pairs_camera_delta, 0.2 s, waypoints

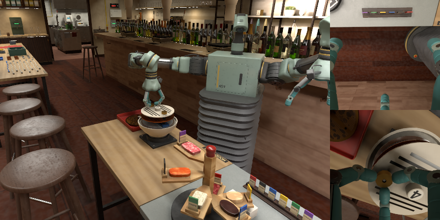R -71 -26 1276, 0 93 37, 52 32 -79, 26, tips 0 -23 132, 17 11 131, -18 10 131. L 481 -11 756, 0 93 37, -89 -17 42, 142, tips 0 82 147, 71 -41 147, -71 -41 147. Base. Camera 1411, 0 -93 -37

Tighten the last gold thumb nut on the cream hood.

R: position x=+0 y=-2 z=+0 rotation rx=+0.2 ry=-35.2 rz=-14.2 grip=+4 thumb thumb_x=+0 thumb_y=-2 thumb_z=+0 index index_x=+2 index_y=+1 index_z=+0 middle middle_x=-2 middle_y=+1 middle_z=+0 | L: position x=+0 y=+0 z=+0 | base forward=+0 left=+0 turn_left=+0.0
